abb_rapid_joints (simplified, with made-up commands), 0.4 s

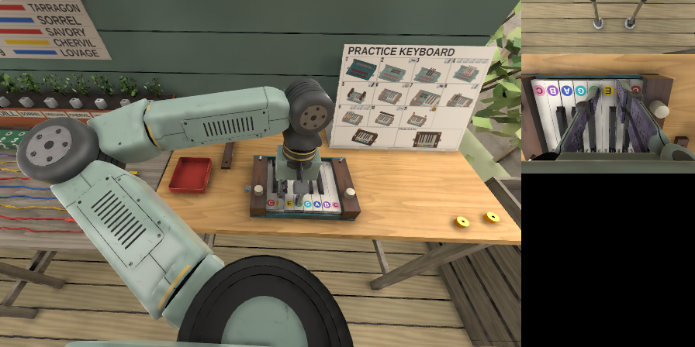R joints -60 100 72 138 65 95 99, 504 -59 57, -9 0 -100, 0 100 0, 30. Torso joints 573. Base. Camera 231 3 496, 62 2 -78, 4 -100 0
MoveAbsJ [-59.7,100.1,72.5,137.7,65.0,95.1,99.4], v10, fine, tool0;
g_MoveTo 29.7;
Set_torso [572.7];
Set_base [0.0,0.0,0.0];

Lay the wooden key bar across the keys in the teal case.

MoveAbsJ [-61.4,102.0,68.2,132.1,61.8,98.9,104.8], v150, fine, tool0;
g_MoveTo 39.7;
Set_base [0.0,-0.2,0.0];
